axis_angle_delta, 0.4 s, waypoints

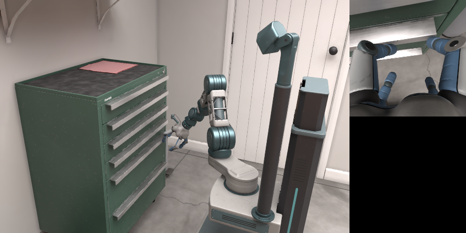R 557 -331 163, 60 -1 -80, -64 -60 -48, 101, tips 0 -43 158, 63 0 157, 0 77 158, -52 0 156. Camera -118 1215 1006, 36 -86 -37, -92 -40 2

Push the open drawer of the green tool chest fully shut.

position: 0.8 0.3 -0.2; rotation: 0.03 0.08 1.00 1.0; gripper: 10.0; thumb: 0.0 0.0 0.0; index: -2.0 0.0 -0.1; middle: 0.0 -0.1 0.0; ring: 0.0 0.0 0.0
